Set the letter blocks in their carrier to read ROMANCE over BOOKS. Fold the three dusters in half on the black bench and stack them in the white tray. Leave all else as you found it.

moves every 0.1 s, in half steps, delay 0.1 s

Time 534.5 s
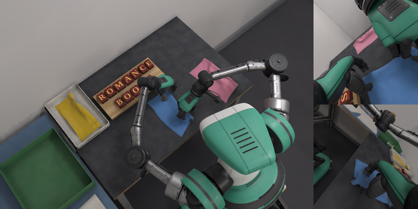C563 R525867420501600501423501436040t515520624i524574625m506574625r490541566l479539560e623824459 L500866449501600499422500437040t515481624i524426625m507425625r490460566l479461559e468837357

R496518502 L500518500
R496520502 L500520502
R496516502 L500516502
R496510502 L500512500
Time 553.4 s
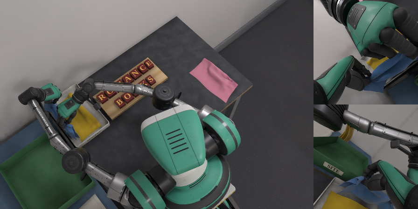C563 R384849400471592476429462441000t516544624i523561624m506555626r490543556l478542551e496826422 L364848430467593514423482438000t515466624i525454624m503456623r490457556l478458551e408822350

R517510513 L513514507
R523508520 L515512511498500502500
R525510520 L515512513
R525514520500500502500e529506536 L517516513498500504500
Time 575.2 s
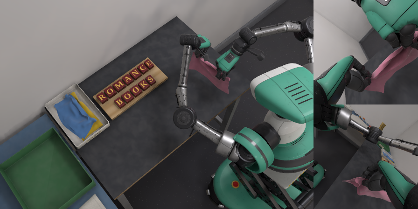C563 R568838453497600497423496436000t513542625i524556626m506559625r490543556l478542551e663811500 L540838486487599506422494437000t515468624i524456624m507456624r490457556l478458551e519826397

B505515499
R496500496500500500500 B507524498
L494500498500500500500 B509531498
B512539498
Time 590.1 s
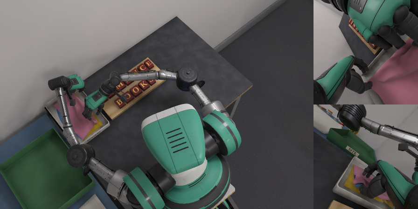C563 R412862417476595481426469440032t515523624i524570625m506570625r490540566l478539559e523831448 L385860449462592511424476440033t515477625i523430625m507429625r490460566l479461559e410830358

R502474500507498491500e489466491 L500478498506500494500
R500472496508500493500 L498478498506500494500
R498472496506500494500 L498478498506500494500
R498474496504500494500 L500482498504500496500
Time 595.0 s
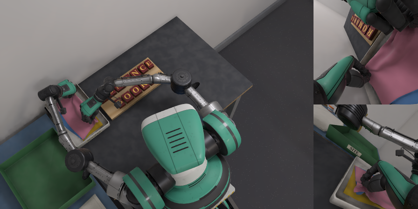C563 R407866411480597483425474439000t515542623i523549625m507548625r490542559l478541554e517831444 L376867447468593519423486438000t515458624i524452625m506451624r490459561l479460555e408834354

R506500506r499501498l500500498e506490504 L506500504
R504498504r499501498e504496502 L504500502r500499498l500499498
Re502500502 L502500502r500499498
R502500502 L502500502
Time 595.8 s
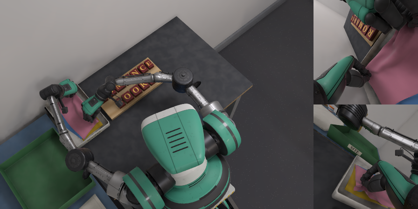C563 R409867413480597483425474439000t516542624i523549625m508548625r490543556l478541551e518830445 L377867448468593519422486438000t515457624i524453625m506452624r490457556l478458551e408835354

hold
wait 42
R504498504t501516494i498493497m498493496 L504494502t502484493i497506497m499506496r500500501
R509496507t500504498i500502500m499502499r500499502l501499502 L506490504t501497497i500497500m500496499r500502504l501501503
R511488507t500489501i502514501m500515501r500498506l501499503 L508482503t501512500i501485501m501485501r501504505l501503505
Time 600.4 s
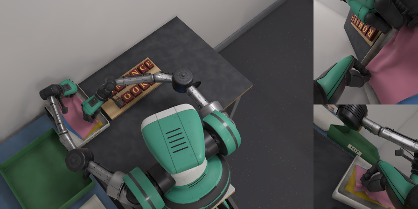C563 R409867413480597483425474439000t516542624i523549625m508548625r490543556l478541551e518830445 L377867448468593519422486438000t515457624i524453625m506452624r489457556l478458551e408835355

R511480507t499482501i501517501m500518501r500498509l501498505 L506476500t501518501i501479501m501482501r500502508l501502507
R508474505i500516500m500516500 L506472498m500484502r500501506
R506472502i499510499m499509500 L506472498i499488500l500500503
R506470500502500498500t500496500r500500502l500500502 L506472496r500500502l500500502
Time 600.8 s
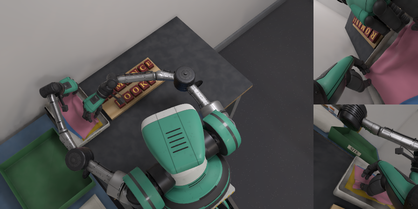C563 R411863415480597483425474439022t515528625i524565626m507565625r490540564l479539556e520828447 L378863448468593519423486438022t515472624i524435626m506434625r490460564l479461558e408833355

R506470498 L506472496m500499500
R508470495502500498500m500501500l500500502 L506470494
R508472495 L506470494498500498500
R508474495502500498500 L506474494
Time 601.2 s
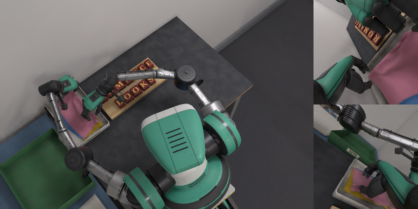C563 R412857414481597484425476439030t515524625i524569625m506569625r490540566l478539558e521825447 L379857447468593519422486438030t515476624i523431626m506431626r490460566l478461560e408831355

R506478496 L506480496
R504482498 L502484496
R504486498 L502486496
R502492498502500498500 L502490498
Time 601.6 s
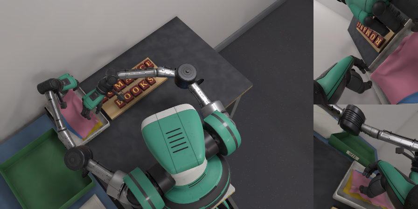C563 R414852414482597485425477439030t515524625i524569625m506569625r490540566l478539559e521822446 L380852446469593518422486438030t515476624i523430626m506431626r490460566l478461560e408828355

R502494500
R500498500500500500500
hold
hold
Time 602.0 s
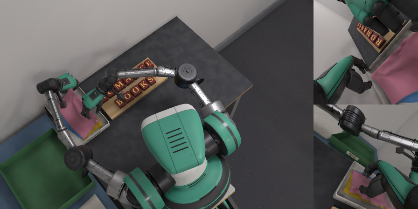C563 R414851414483598486424478438030t515524625i524569625m506569625r490540566l478539559e521821446 L380851446469593518422486438030t515476624i523430626m506431626r490460566l478461560e408828355

hold
R514490499t500497500i500503500m500503500e512486505 L510490495498500498500t500502500i500498500m500498500
R530480500502500498500t500492500i500508500m500508500 L521482490498500496500t500508500i500493500m500492500
R548470501t500487500i500513500m500513500 L531472488498500494500t500513500i500487500m500487500
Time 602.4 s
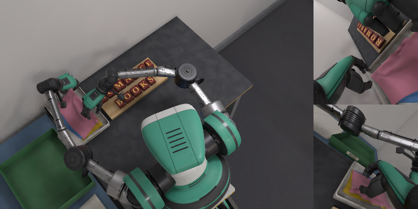C563 R415851413483597486425478438031t515524625i524570625m506570625r490540566l478539559e522821447 L381851446469594518422486439030t515476624i523430626m506431626r490460566l478461560e408828355

R560466500502500498500t500483500i500516500m500516500 L539468483497500492500t500517500i500484500m500483500
R568462503502500496500t500482500i500517500m500518500 L545464483497498492500t500518500i500483500m500482500
R573464505504498496500i500512500m500512500 L549466481496498494500t500513500i500488500e491490481
R577472511504498496500e563482518 L552472476496500494500
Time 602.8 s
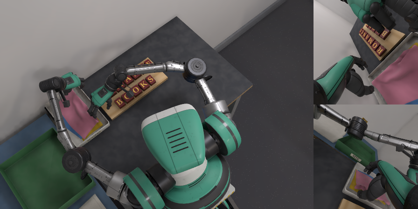C563 R427844414484598487424480439067t515506625i524588625m507588625r490540566l478539559e533816451 L389844443473595516422489438066t515493625i523413626m506412626r490460566l478461560e407827352

R577480517504500496500e567484515 L554476476496500494500
R577484519504500494500e567492513 L556482476496500494500
R580486520504498494500e565494509 L556484476496500494500
R580486520504498494500 L556488476494500494500
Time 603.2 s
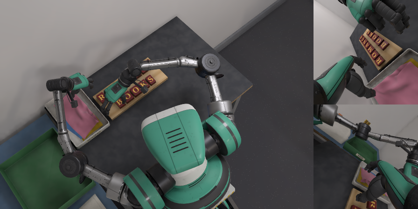C563 R444839417487599490423484438080t515499625i524594625m507594625r490540566l478539559e547813454 L401839437477596513422489438079t515501624i524406626m506406626r490460566l478461560e404826347

R578486521504500496500 L558486476
R578490521504500494500 L558490476496498496500
R578488523504500494500 L556486476496498496500
R578486523504498494500e564500496 L556486476494500496500
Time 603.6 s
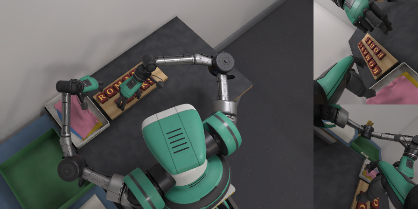C563 R461836421490599493423488437080t515499625i524594625m507594625r490540566l478539559e562814455 L414836432479597510422490438079t515501624i524406626m506406626r490460566l478461560e403827343

R578486521504498494500e566502493 L556486476494500494500
R580486520504500494500e563504488 L556486476496500494500
R580488520504500494500e565506485 L556486474496500496500
R578486521504500496500 L558486476496500496500
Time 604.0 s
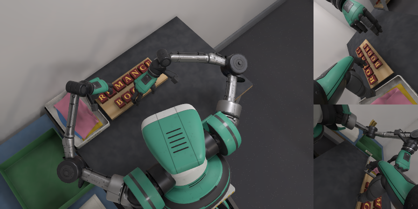C563 R478834426494600495423492437080t515499625i524594625m507594625r490540566l478539559e577815454 L426834427482598506422490438079t515501624i524406626m506406626r490460566l478461560e403827342

R576486521504498494500 L556486476496500496500
R570488519504498494500 L551488478496500496500
R559490516504500496500 L543490481496500496500
R547492513502500496500 L533492486e502488502
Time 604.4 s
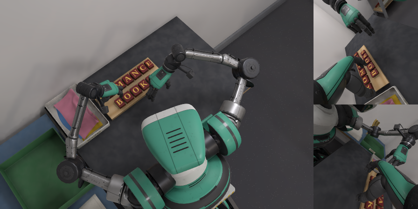C563 R494831430497600498423496437080t515499625i524594625m507594625r490540566l478539559e589817450 L438831421484599503422489438079t515501624i524406626m506406626r490460566l478461560e403826342

R533494510 L525494490498500498500
R520496505 L516496493
R512498503502500498500 L508498495498500498500
hold
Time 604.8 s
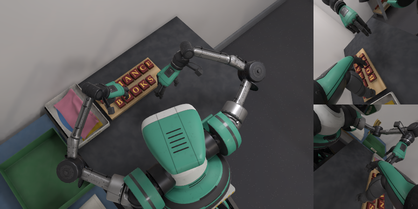C563 R502830432498600498423497437080t515499625i524594625m507594625r490540566l478539559e595819447 L444830419485599502422489438079t515501624i524406626m506406626r490460566l478461560e403824342

hold
L500500500
hold
hold
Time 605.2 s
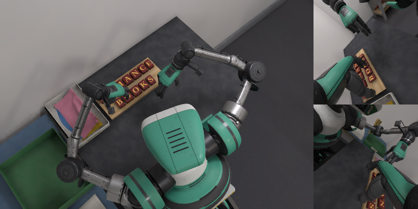C563 R502830433499600499423499437080t515499625i524594625m507594625r490540566l478539559e595819447 L444829419486599501422489438079t515501624i524406626m506406626r490460566l478461560e403824343

hold
hold
hold
hold
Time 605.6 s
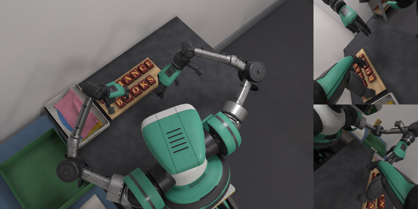C563 R502830433499600499423499437080t515499625i524594625m507594625r490540566l478539559e595819447 L444830419486599501422489439079t515501624i524406626m506406626r490460566l478461560e403824343

done
